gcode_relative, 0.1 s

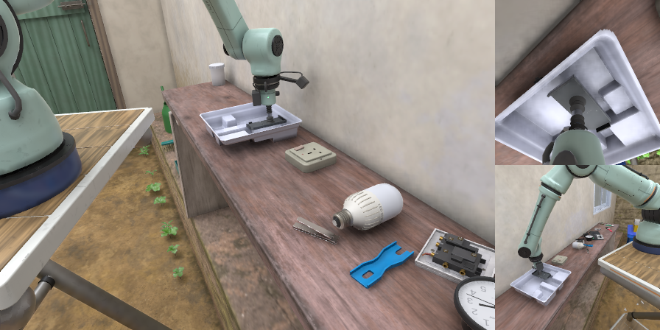R 606 426 841, 2 -1 -100, -1 -100 1, 0. Camera 594 -420 1173, -6 88 -47, 100 2 -9

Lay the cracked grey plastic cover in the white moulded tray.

G91 G1 X-0.2 Y-0.3 Z-6.3
